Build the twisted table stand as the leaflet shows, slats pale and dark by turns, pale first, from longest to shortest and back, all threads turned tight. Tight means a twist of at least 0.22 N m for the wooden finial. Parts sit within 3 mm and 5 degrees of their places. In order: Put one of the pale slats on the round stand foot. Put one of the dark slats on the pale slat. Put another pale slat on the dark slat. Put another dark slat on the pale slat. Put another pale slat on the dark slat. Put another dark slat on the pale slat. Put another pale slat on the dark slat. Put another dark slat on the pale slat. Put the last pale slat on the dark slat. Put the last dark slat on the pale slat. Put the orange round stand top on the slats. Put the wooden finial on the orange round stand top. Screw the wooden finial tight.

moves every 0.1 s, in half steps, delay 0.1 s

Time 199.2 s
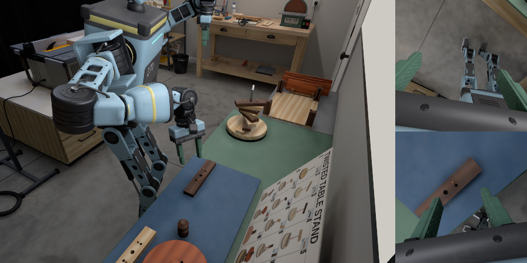C535 R498643407512596476411500455057e427576380 L513587577500600500488500401110e499556648

R448522405500552500500
R448520405500552500500
R448520408498554501500e446516510 Le500502500
R448522408498554501500
R450520409500552500500
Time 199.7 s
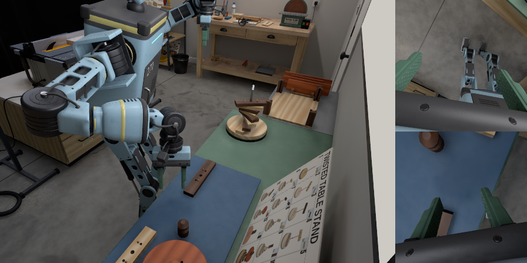C535 R484649381499596473400500504057e410580382 L513587577501600500488500401110e499556648

R452520415500548500500
R460516426500542500500
R465514439498536501500
R471510450498528501500
R479508463500520500500
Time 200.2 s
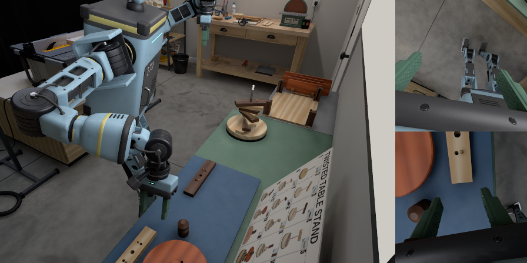C535 R474653362489596476408499540057e405580383 L513587577500600500488500401110e499556648

R486506476500514500500e498508501
R492504486500510500500
hold
hold
hold
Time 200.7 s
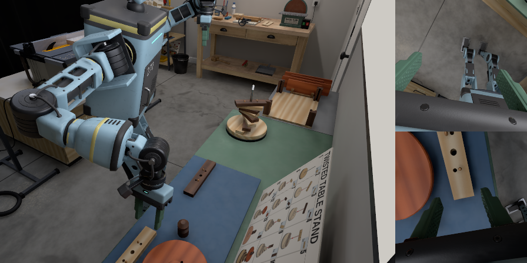C535 R472654359487596477412499547057e405581383 L513587577500600500488500401110e499556648

R500500500
hold
R500508500
R500524500
R500540500
R500550500
R500548500
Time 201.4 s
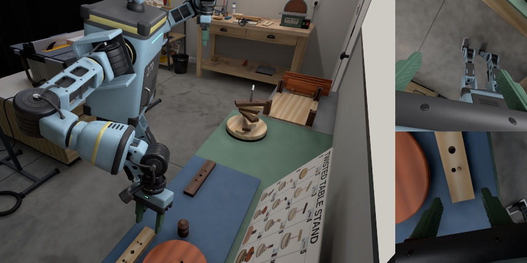C535 R472662359487596477412499547057e407581383 L513587577500600500488500401110e499556648

R500540500
R500526500
hold
hold
R500500500500500500460
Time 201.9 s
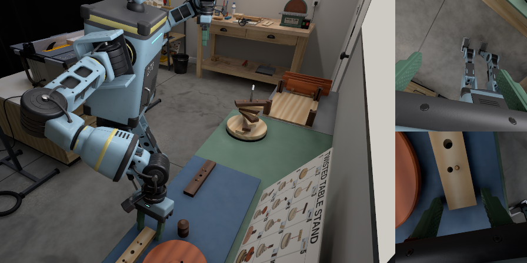C535 R472668359487596477412499547057e410580382 L513587577500600500488500401110e499556648

R500500500498500501460
R500500500498500501460
R500500500500500500490
R500500500500500500490
R500500500500500500490
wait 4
R500480500
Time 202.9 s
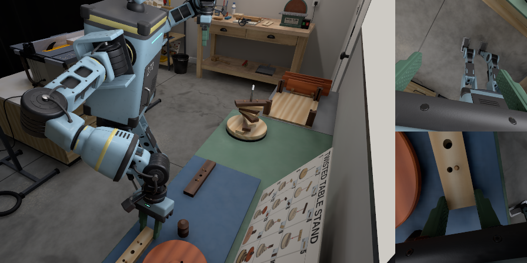C535 R472668359487596476412499547038e410580382 L513587577500600500488500401110e499556648

R500458500
R505436504500496500500
R509426511500492500500
R518434524500486500500
R528448537500478500500
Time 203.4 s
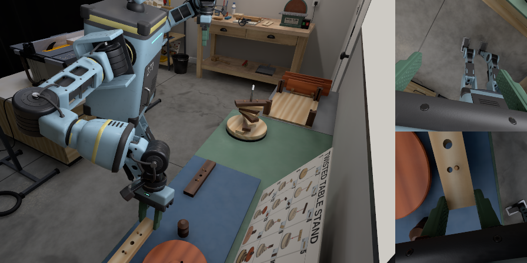C535 R473653361488596476410500543038e405580383 L513587577500600500488500401110e499556648

R540454551500468500500
R548454560500462500500
R555452568500458500500
R559450575501456502500
R560450577501454502500
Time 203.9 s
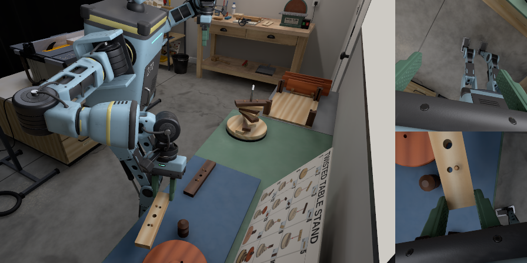C535 R485640376497596473401500511038e411578382 L513587577500600500488500401110e499556648

R561450578500452500500
R561454578500452500500
R562456580500450500500
R564460581500450500500
R564464584500450500500
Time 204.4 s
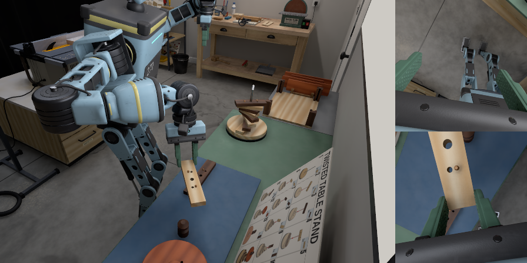C535 R501627398509596474406499466038e428574380 L513587577500600500488500401110e499556648

R565468585500450500500e578474504
R565470585502448499500e579470510
R565474587502448499500e580468515
R565480587500448500500
R566478589500448500500
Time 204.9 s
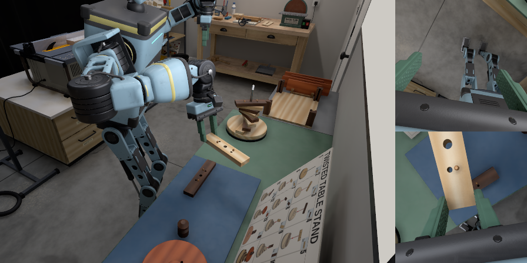C535 R518619421519596481432499426038e450566383 L513587577500600500488500401110e499556648

R565480590500446500500
R564480588502446499500
R564480588502448499500
R565482590499448498500e576480544
R563480591499448498500e573478551
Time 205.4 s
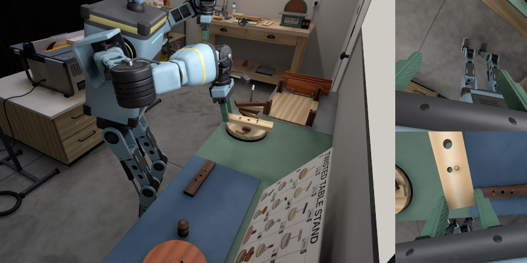C535 R536614445525596493476499403038e472561393 L513587577500600500488500401110e499556648

R561480587500448500500e565482550
R560480586502450499500
R555486577502454499500
R547482567501460497500
R538488554500468500500
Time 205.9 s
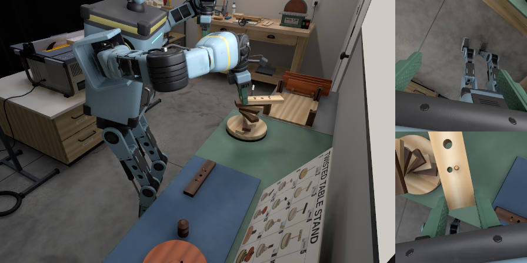C535 R552609468525597504522499403038e488558408 L513587577500600500488500401110e499556648

R529490543500474500500
R521494529502482499500
R513496518501490497500
R505498509499494498500
R502498503500498500500
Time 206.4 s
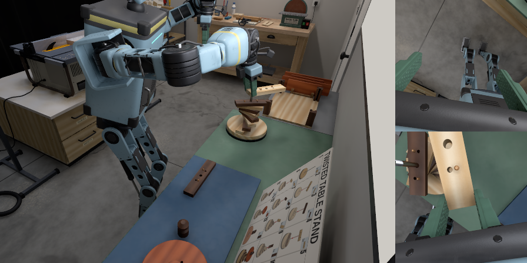C535 R558607477525597509540498408038e493559414 L513587577500600500488500401110e499556648

hold
hold
R494500513
R486500531497500499500
R479498551496500500500e518482531
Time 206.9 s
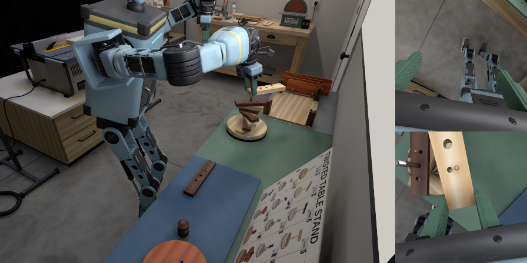C535 R557607479524597509540499408038e494558415 L513587577500600500488500401110e499556648

R473498566495500503500e523480540
R472498569495500503500e525486543
R475502560e521490541
R484502544498500501500
R488506528
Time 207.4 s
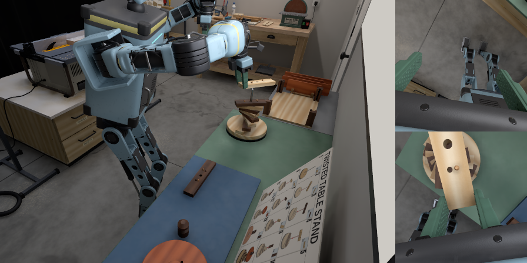C535 R550607495523597505540495409038e500554426 L513587577501600500488500401110e499556648

R494514513
R499514503
R500514500
R500512500
R500506500
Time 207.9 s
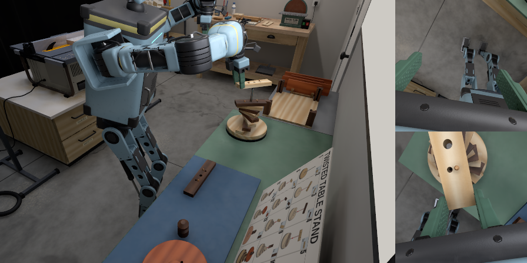C535 R549611498523597505540495409038e501556427 L513587577500600500488500401110e499556648

hold
hold
R501510502
R501522502
R501530502
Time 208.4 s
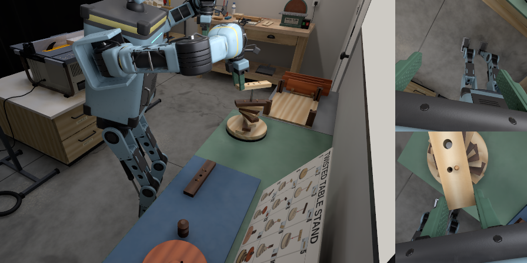C535 R549613498523597505540495408038e501557427 L513587577500600500488500401110e499556648

R500530500502500499500
R499530498505500497500
R499534498509498495500
R499538498
R499536498e500514496
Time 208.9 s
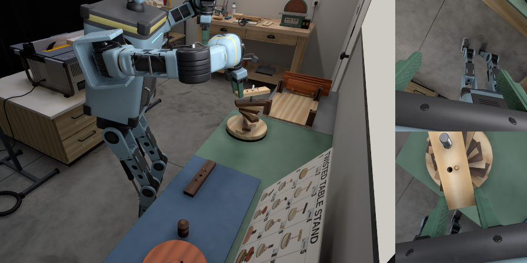C535 R549622498525596509541498409038e501563424 L513587577500600500488500401110e499556648

R500532500e503510501
R498528501e503510501
R500524500
R500518500
R500510500
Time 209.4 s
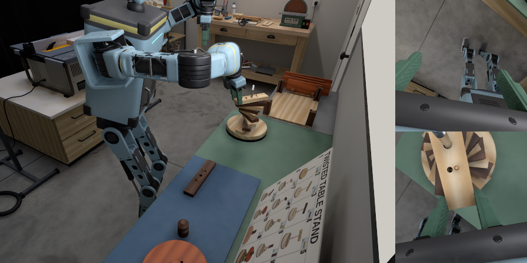C535 R549630498525596509541498409038e501566424 L513587577500600500488500401110e499556648

R500504500
hold
hold
R500502500500502500519
hold
R500500500500500500500
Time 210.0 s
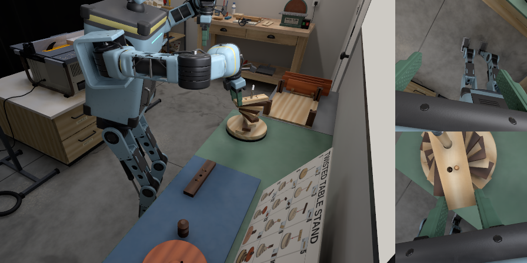C535 R549630498525596509540498408055e501566424 L513587577500600500488500401110e499556648

hold
R496488498
R490470494
R482456489
R475450484500498500500
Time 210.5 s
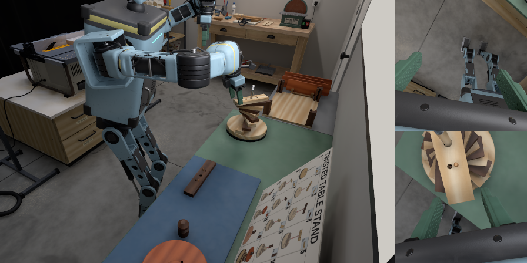C535 R547625496525596509540498408057e500564422 L513587577500600500488500401110e499556648

R472464470500494500500
R472488454500490500500
R468514435501486502500e457506440
R462528421501484502500e443514429
R459536411500482500500e431522424
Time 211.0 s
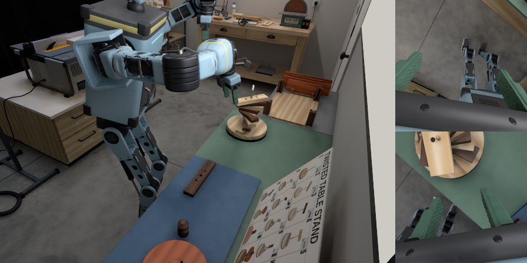C535 R539623482524596512549499413057e489563407 L513587577500600500488500401110e499557648

R456538406500480500500e421526425
R455538404498478501500e414526429
R456540406498478501500e412526437
R456540406500480500500e409524446
R456538406500480500500
